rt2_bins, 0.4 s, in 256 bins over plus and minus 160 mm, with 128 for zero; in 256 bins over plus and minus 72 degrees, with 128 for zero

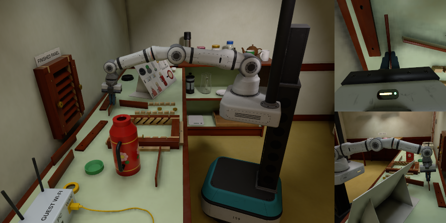R 793 285 842, 9 5 -99, -92 -37 -10, 6. Base. Camera -11 1323 1401, 35 -82 -44, -92 -38 -3

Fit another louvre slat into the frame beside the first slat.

0 118 131 162 129 125 128 255 128 128 128
